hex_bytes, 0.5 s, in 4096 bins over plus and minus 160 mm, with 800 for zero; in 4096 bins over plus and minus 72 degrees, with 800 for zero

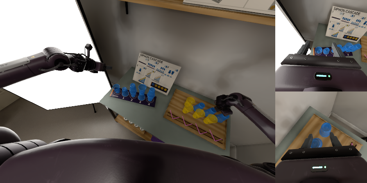R 652 666 275, 61 79 4, 14 -5 -99, 60. L -221 415 492, 29 67 69, 92 0 -38, 77. Base. Camera 1563, 0 83 56, 100 0 0

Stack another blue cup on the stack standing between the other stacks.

8A89119A37A18708E07528028057FF8008008004C5800800800
